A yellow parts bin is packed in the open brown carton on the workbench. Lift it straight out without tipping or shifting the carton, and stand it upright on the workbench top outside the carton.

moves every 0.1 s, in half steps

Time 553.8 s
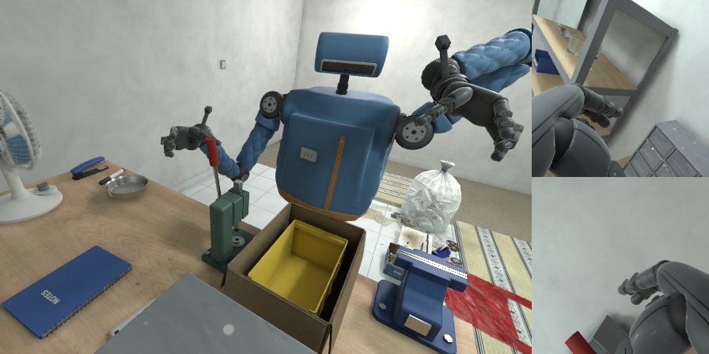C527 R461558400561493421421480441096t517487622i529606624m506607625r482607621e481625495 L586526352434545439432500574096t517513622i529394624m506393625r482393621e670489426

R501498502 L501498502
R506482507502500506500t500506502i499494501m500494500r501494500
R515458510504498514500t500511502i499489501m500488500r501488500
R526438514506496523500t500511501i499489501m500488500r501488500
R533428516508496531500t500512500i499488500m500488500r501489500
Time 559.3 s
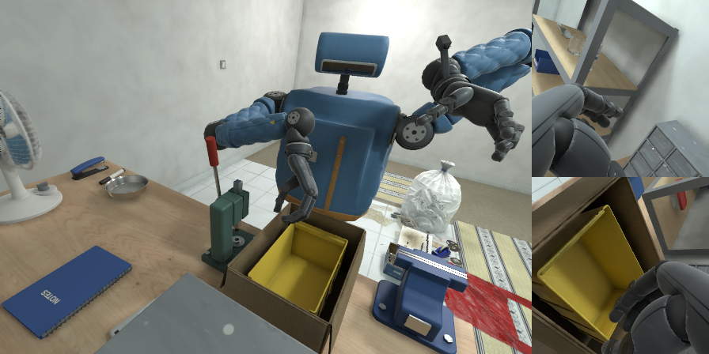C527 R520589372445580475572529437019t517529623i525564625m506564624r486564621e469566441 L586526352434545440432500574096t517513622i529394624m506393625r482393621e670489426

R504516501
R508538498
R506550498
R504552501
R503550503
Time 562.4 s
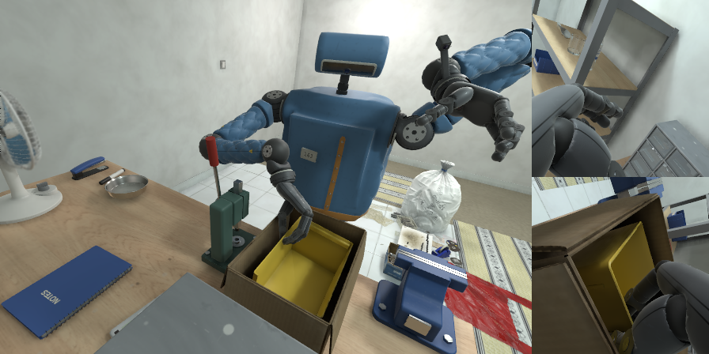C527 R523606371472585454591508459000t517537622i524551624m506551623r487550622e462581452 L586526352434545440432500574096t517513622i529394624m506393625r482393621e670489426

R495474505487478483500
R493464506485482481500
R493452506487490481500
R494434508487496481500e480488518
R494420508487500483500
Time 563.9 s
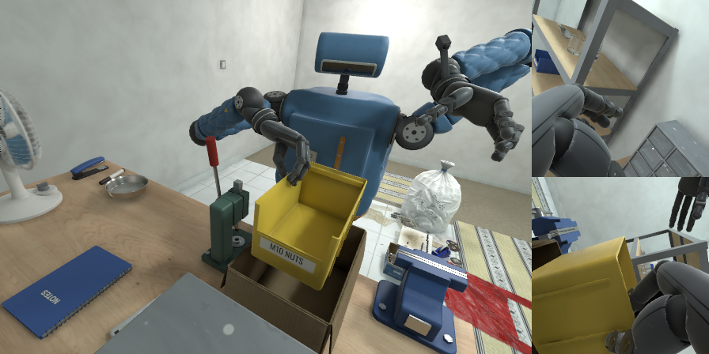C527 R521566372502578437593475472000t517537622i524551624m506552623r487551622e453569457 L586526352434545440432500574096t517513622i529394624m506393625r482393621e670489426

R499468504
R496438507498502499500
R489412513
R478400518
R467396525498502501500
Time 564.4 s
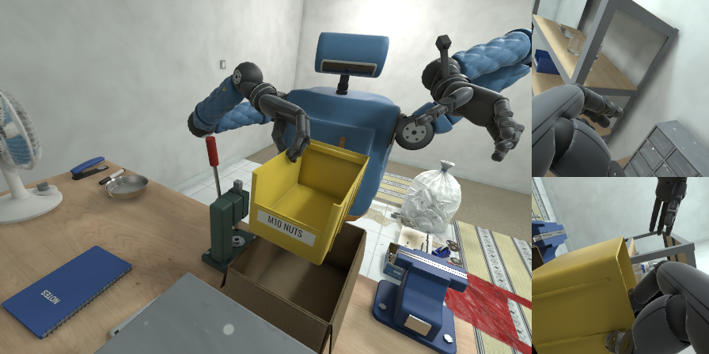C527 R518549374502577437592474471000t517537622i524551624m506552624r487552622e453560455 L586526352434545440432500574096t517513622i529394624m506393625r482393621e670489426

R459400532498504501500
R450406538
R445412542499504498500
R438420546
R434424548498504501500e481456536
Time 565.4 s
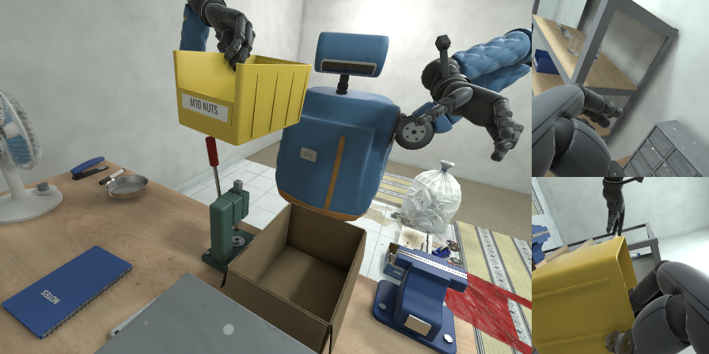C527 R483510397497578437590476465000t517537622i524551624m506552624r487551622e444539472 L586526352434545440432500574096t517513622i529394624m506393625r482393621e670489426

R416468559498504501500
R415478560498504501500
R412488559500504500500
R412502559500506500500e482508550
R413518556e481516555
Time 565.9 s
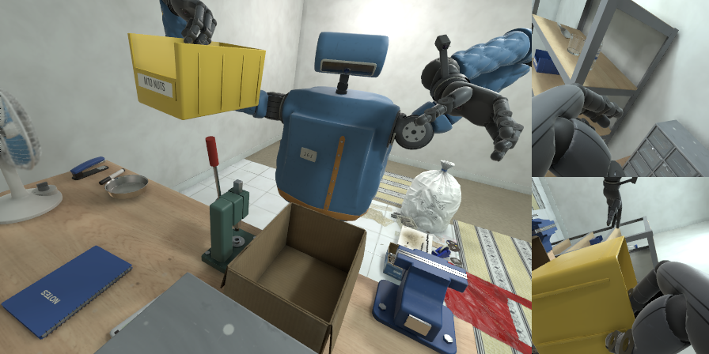C527 R458506413494578438589476461000t517537622i524551624m506552624r487551622e439539484 L586526352434545440432500574096t517513622i529394624m506393625r482393621e670489426

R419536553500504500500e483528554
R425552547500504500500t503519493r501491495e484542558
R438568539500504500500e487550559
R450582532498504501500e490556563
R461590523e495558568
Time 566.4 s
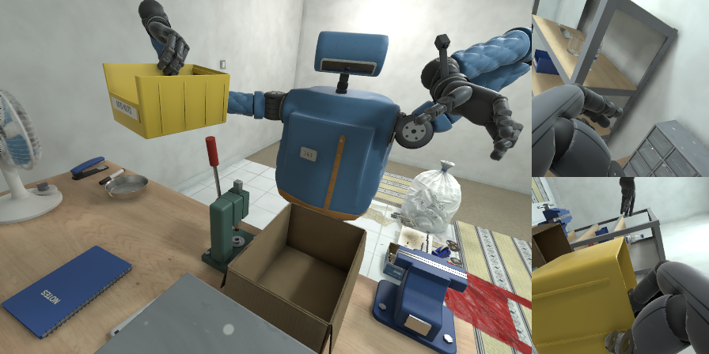C527 R439523424491578438588477458000t517537622i524551624m506552623r487551622e435551501 L586526352434545440432500574096t517513622i529394624m506393625r482393621e670488426

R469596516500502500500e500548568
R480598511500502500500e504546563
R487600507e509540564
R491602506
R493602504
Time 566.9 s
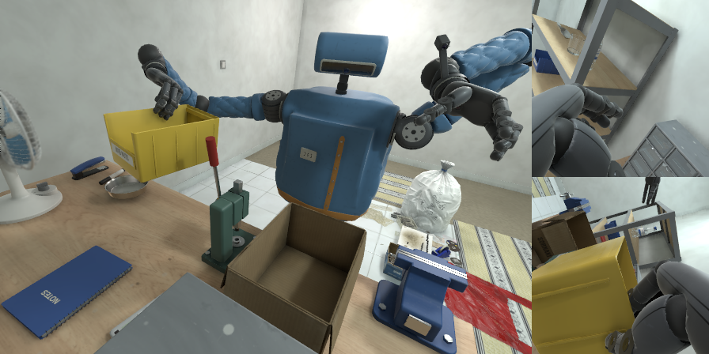C527 R432552427490578438587477457000t517536623i524551624m506551623r487550621e437562520 L586526352434545440432500574096t517513622i529394624m506393625r482393621e670489426

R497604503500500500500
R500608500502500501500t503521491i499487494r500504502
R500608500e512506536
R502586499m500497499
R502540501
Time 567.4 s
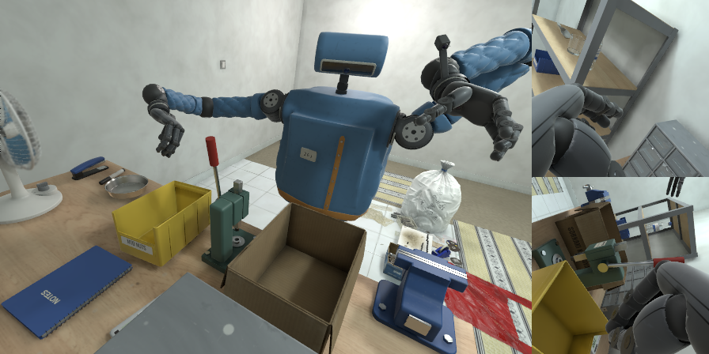C527 R431580427490578439587478457000t516542621i524550624m506549622r487548620e440565532 L586526352434545440432500574096t517513622i529394624m506393625r482393621e670489426

hold
Rm500496498
R502498501t503514494i499489495m500497499r500501500
Rt502506497i499494497m500500501r500502500
Rt501498500i500499499m500502501r500503501
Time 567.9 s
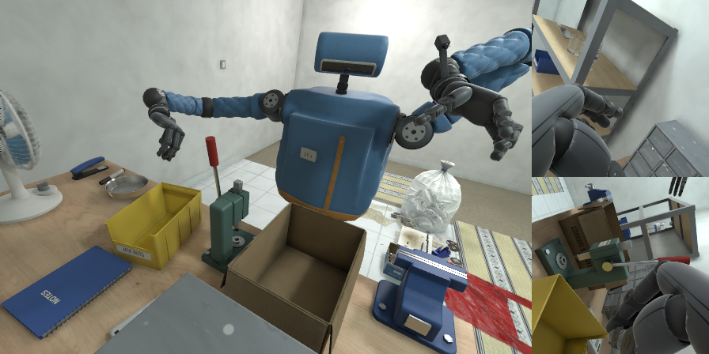C527 R431581427490578439587478457000t516542621i524550624m506549623r487549620e440565532 L586526352434545440432500574096t517513622i529394624m506393625r482393621e670489426

R497498497500498500500t500496500i500501500m500504501r500503501
R486502487501492502500t500492501i501507501m500508501r499508502
R471512475501484504500t500487502i501516502m500512501r499515501
R457526462501476504500t500485502i502518501m500515501
R451536455503470505500t500489501i501514500m500512501r499508499
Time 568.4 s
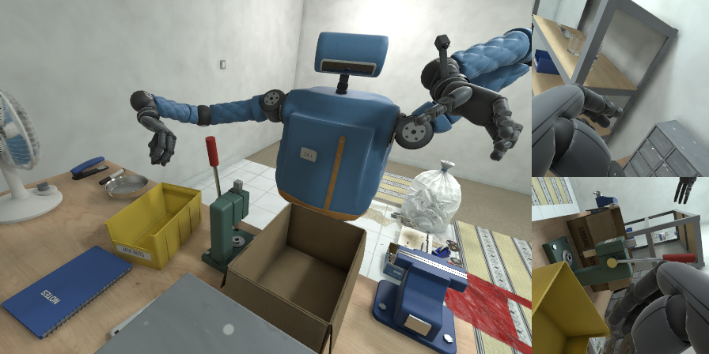C527 R425584421496579438592479467017t517529623i525564626m506561624r486562621e438573518 L586526352434545440432500574096t517513622i529394624m506393625r482393621e670489426

R456542460504468507500m500508500r499507500
R467544469504470507500t500498500m500504500
R478540481503474505500
R489532489503480505500t500501500i500499500r500502500
R495522495502486506500
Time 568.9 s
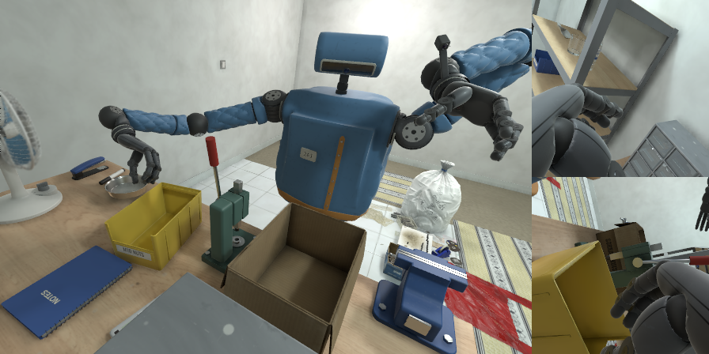C527 R417596414508580441598484492030t516523623i526570625m506570625r485569621e439574493 L586526352434545440432500574096t517513622i529394624m506393625r482393621e670489426

R498514501501490504500
hold
hold
R502498501
hold
hold
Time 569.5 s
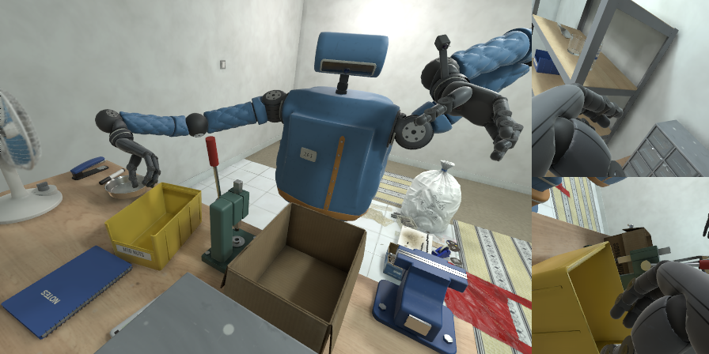C527 R416598413510581442599486496029t517524623i526569625m506570625r485570621e439573490 L586526352434545440432500574096t517513622i529394624m506393625r482393621e670489426

hold
R504496501
R506496500
hold
hold
R502516501499500498500
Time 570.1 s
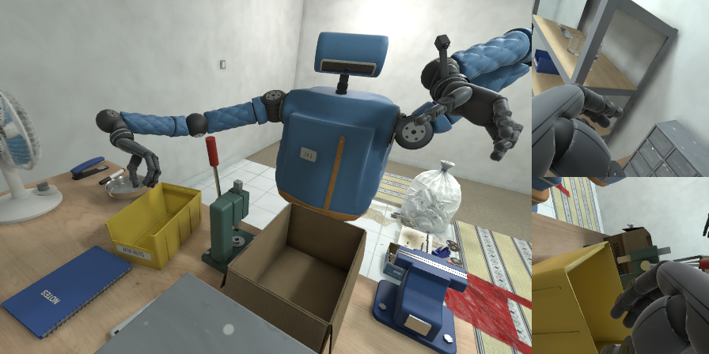C527 R417599413510581442599486496029t517524623i526569625m506570625r485570621e439574490 L586526352434545440432500574096t517513622i529394624m506393625r482393621e670489426

R501536502498500494500
R501548502498500492500
R502548501498500492500
R503542503498500492500
R503530503
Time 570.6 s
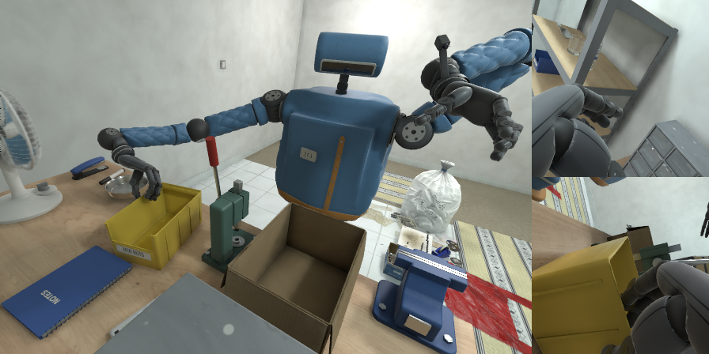C527 R417611413515579441598478497029t517524623i526569625m506570625r485570621e441578488 L586526352434545440432500574096t517513622i529394624m506393625r482393621e670489426

R502518501499500498500
R502510501499500498500
hold
R502498501
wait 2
Rt500502500i500496500m500497500r500497500
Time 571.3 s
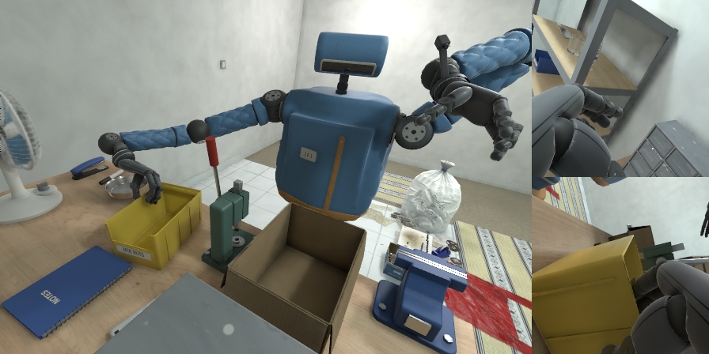C527 R417614413516579440597477497029t517524623i526569625m506570625r485570621e442579487 L586526352434545440432500574096t517513622i529394624m506393625r482393621e670489426

Rt500505500i499494500m500495500r500494500
Ri499494500m500495500
Rt500504500i499494500m500495500r500494500
Rt500503500i499494500m500495500r501494500
Rt500503500i499494500m500495500r501494500
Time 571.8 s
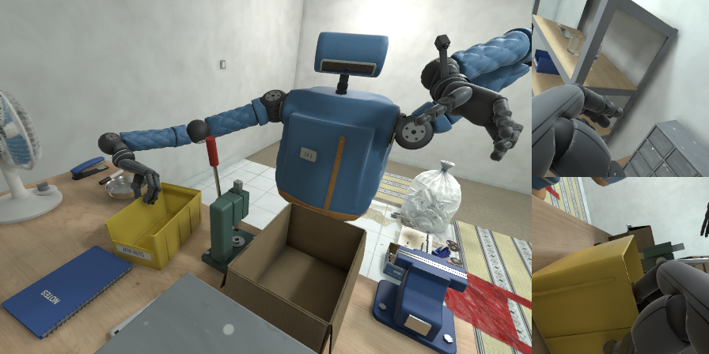C527 R417614413516579440597477497015t517530623i525560625m506562625r486561621e442579487 L586526352434545440432500574096t517513622i529394624m506393625r482393621e670489426

Rt500504500i499493499m500495500r501494500
Rt500504500i499493499m500495500r501494500
Rt500504500i499494500m500495500r501494500
Rt500504500i500499500m500495500r500495500
Rt500504500i500501500m500495500
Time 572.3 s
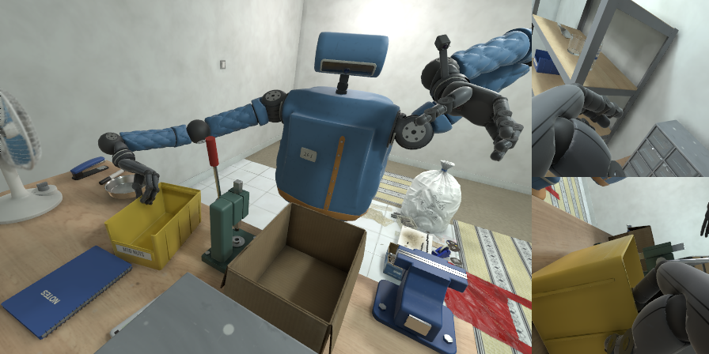C527 R417614413516579440597477497003t517535624i524554625m506555625r487553621e442579487 L586526352434545440432500574096t517513622i529394624m506393625r482393621e670489426

Rt500505500i500502499m500496500
Rt501505499i500495499m500499499r500497499
Rt502514494i499488496m500497497r500496498
Rt503523490i499483494m500494496r500495498
Rt503525488i499484493m500493496r500495498
Rt503525489i499484493
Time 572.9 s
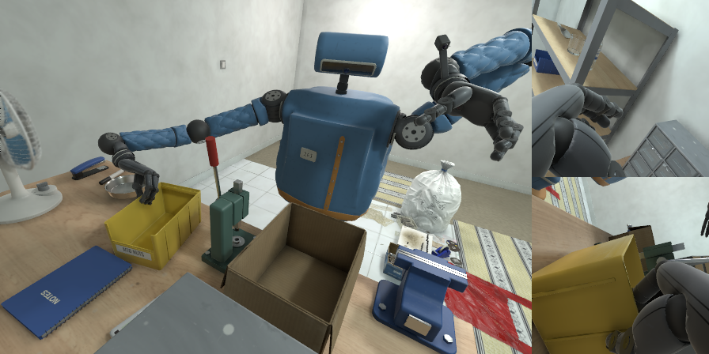C527 R417614413516579441597478497000t516538623i524552625m506552624r487551621e442579487 L586526352434545440432500574096t517513622i529394624m506393625r482393621e670489426

Rm500494497
hold
Rr500495498
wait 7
R502490501
R502482501
R505470503
R508464506498504501500
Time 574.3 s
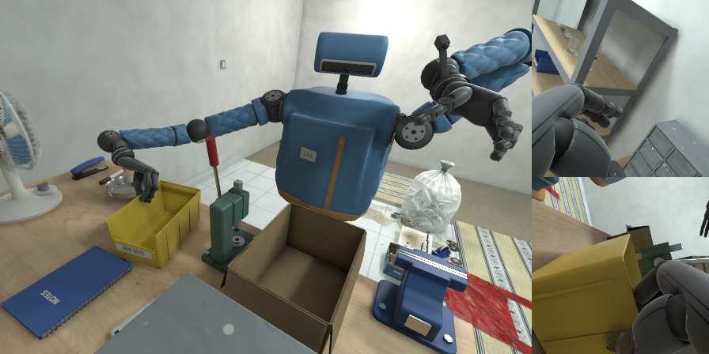C527 R417611413516579441597478497000t516538623i524551625m506552624r487552622e441578487 L586526352434545440432500574096t517513622i529394624m506393625r482393621e670489426

R512462515498508499500e491502546
R519466524498512499500t504525489m500494497r501492496
R527476532499518498500
R533486537499522498500
R533496537498522499500
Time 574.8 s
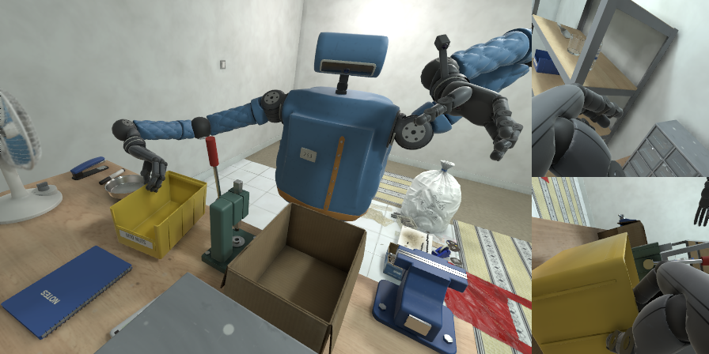C527 R422605420507579439596478483000t516537623i524551624m506552624r487553622e440581507 L586526352434545440432500574096t517513622i529394624m506393625r482393621e670489426

R532506533498518499500
R525516524498514499500
R514524515498508499500
R506524509
R505520503
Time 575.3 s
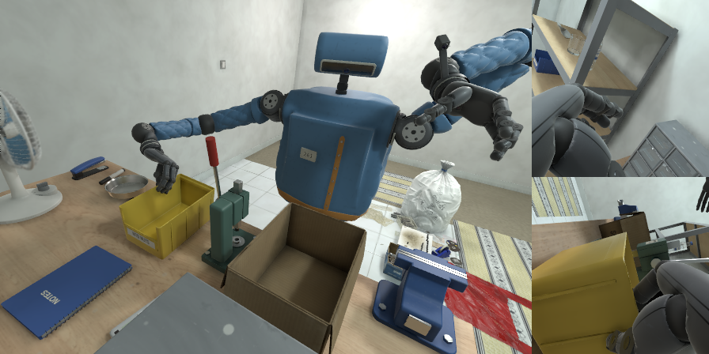C527 R426611425500579438594478472000t516537623i524551624m506552624r487553622e442582521 L586526352434545440432500574096t517513622i529394624m506393625r482393621e670489426

R504514501499500498500
R502510501499500498500
hold
Rm500495498
R502496501
hold
R502498501t503519493i499488495m500497498r500495498
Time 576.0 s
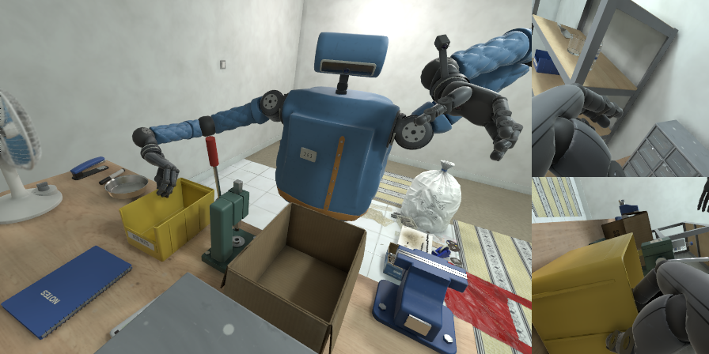C527 R426614425501578438593477473000t516538623i524551625m506552624r487551621e442583521 L586526352434545440432500574096t517513622i529394624m506393625r482393621e670489426

R502498501501500502500t501507498i500496498m500499499r500498499
R504496501501500504500t500499500i500501500m500501500r500501500
R502496501503500505500t500499500i500501500m500501500r500502500
R502498501t500498500i500502500m500502500r500502500
R502498501501500504500t500498500i500502500m500503500r500503500
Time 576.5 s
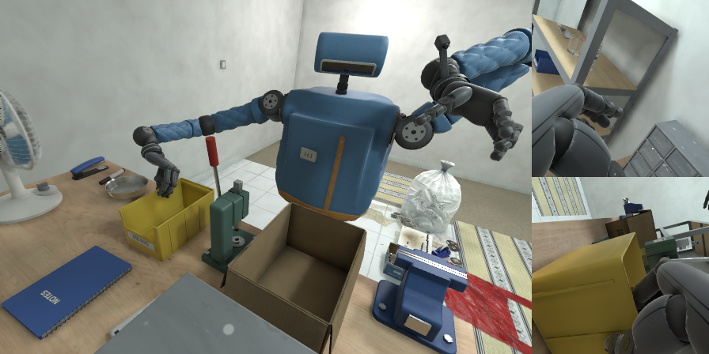C527 R426614425499580439594481472002t516535623i524554625m506554624r487553621e442583521 L586526352434545440432500574096t517513622i529394624m506393625r482393621e670489426

R502498501501500504500t500495500i501507500m500507500r499507500
R502496501503500503500t500489500i501514500m500511500r499512500
R504496501503500505500t500485500i502518500m500514500r499516500
Rt500485500i501515500m500516500r498517500
R502494501501500504500t500492500i501510500
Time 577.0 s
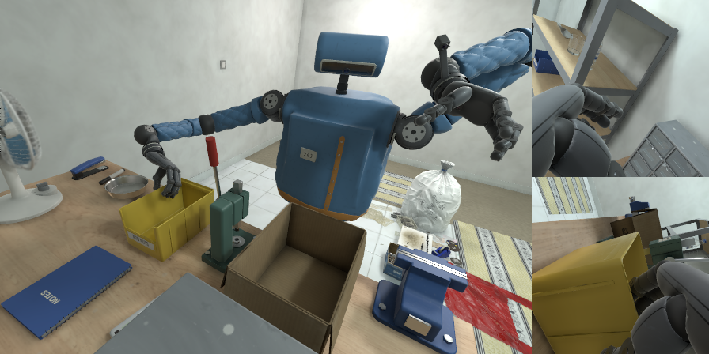C527 R426614425496581441595485472036t516519623i526573625m506571624r485572621e442582522 L586526352434545440432500574096t517513622i529394624m506393625r482393621e670489426

R502484501
R502470501
R499452502
R497434503e491474496
R490418509
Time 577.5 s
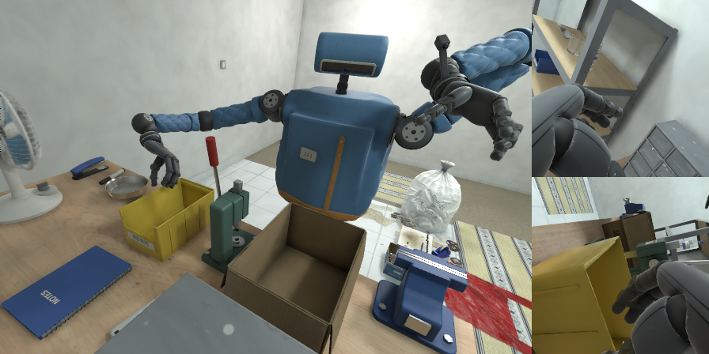C527 R425602425495581441595486472041t516518623i526576625m506575624r485576621e440578522 L586526352434545440432500574096t517513622i529394624m506393625r482393621e670489426

R483408515
R468412521
R458422528
R458448528
R463470524
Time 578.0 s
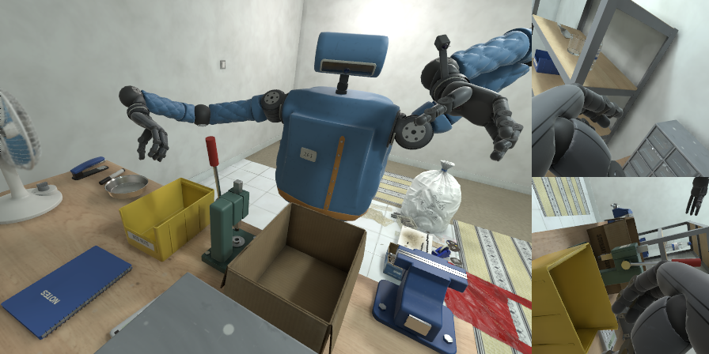C527 R415583432495581441595485472041t516518623i526576625m506575624r485576621e438571518 L586526352434545440432500574096t517513622i529394624m506393625r482393621e670489426

R479488514
hold
hold
R504496501
hold
